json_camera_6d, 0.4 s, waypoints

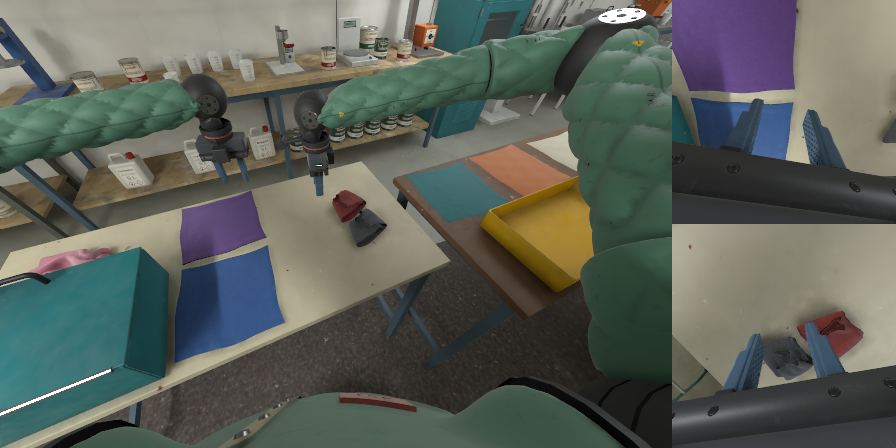R -51 -111 680, 0 67 75, -18 -73 66, 45. L -279 -128 653, 0 67 75, 98 -13 12, 44. Base. Head -5 48. Camera 626, 0 -66 -75
{"right": {"position": [-0.051, -0.111, 0.680], "rotation": [-0.985, 0.130, -0.117, -0.175, -0.735, 0.655], "gripper": 0.045}, "left": {"position": [-0.279, -0.128, 0.653], "rotation": [-0.183, -0.733, 0.655, 0.983, -0.135, 0.124], "gripper": 0.044}, "base": [0.000, 0.000, 0.000], "head": [-0.086, 0.838]}

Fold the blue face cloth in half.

{"right": {"position": [-0.055, -0.110, 0.678], "rotation": [-0.984, 0.133, -0.114, -0.175, -0.735, 0.654], "gripper": 0.045}, "left": {"position": [-0.283, -0.127, 0.652], "rotation": [-0.183, -0.734, 0.654, 0.983, -0.138, 0.121], "gripper": 0.044}, "base": [-0.020, 0.012, 0.183], "head": [-0.086, 0.838]}
